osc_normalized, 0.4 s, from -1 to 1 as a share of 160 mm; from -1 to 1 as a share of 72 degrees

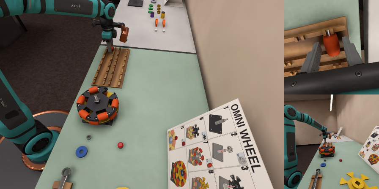R 406 515 32, 0 0 -100, 7 100 0, 42. Camera 590 -260 581, 3 60 -80, 100 2 5

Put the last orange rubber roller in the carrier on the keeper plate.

[0.001, 0.001, -0.002, 0.005, 0.005, 0.000, 0.97]
